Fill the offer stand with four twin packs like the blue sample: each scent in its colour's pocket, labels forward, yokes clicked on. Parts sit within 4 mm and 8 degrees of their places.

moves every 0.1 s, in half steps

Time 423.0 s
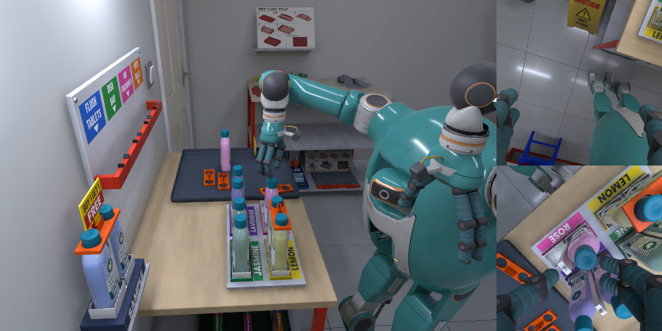C528 R518609465500600497448498415044t500469645i512530646m488530646e527570539 L581586368499600500469500595126t500575645i512426647m488426647e648530335

R466470584500484500500t500499501
R457486605502480499500
R452498615502478499500e556494573
R451502617503478501500e560490567
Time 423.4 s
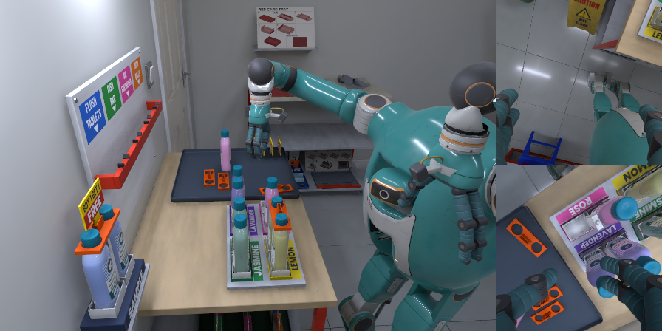C528 R509605486501600497460498408045t500468646i512530646m488530646e537568554 L580586368499600500469500595126t500575645i512426647m488426647e648531335

R451502617503476501500
R453502617501476502500
R453506617502476499500
R451504617503476501500
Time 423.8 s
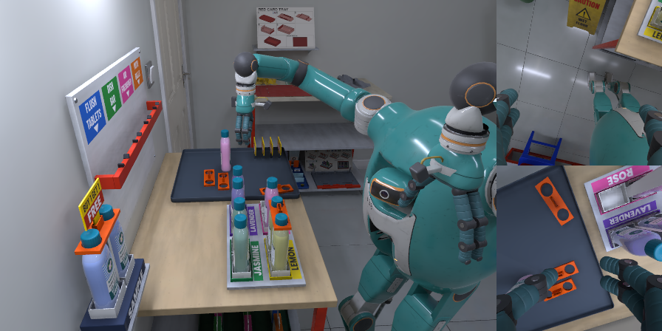C528 R498605512501600498477498403045t500468646i512530646m488530646e548567564 L581586368499600500469500595126t500575645i512426647m488426647e648530335

R450504616503476501500
R452502615503478501500
R453504617503478501500
R453506617501476502500
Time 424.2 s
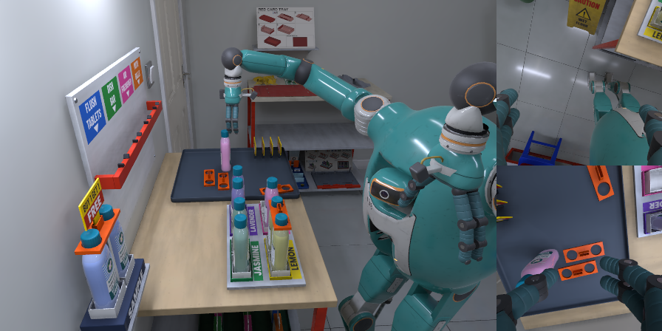C528 R487606537501600498493498400045t500468646i512530646m488530646e552567568 L581586368499600500469500595126t500575645i512426647m488426647e648530335

R455514607501478502500
R462524590503482501500
R471530563503486501500
R482528532503492501500e492502497
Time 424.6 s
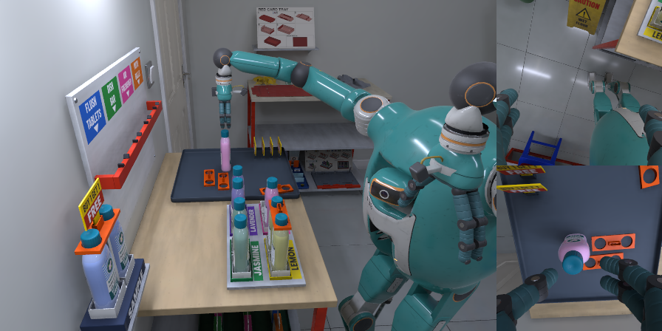C528 R479611557500600498507498400045t500468646i512530646m488530646e551569567 L580586368499600500469500595126t500575645i512426647m488426647e648530335

R494522513
hold
hold
hold
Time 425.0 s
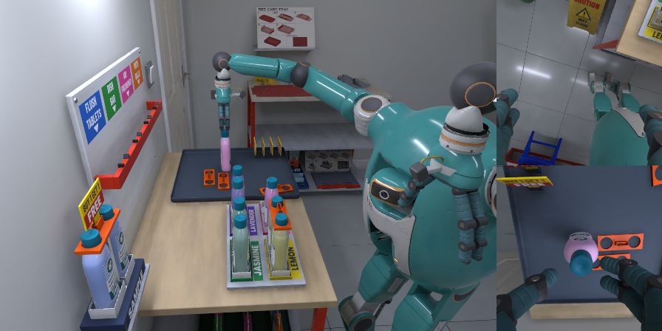C528 R478613558500600499508499400045t500468646i512530646m488530646e551569567 L581586368499600500469500595126t500575645i512426647m488426647e648531335

hold
R500510500
R500520500t500504500i500496500m500496500
R500526500t500504499i500497500m500498500
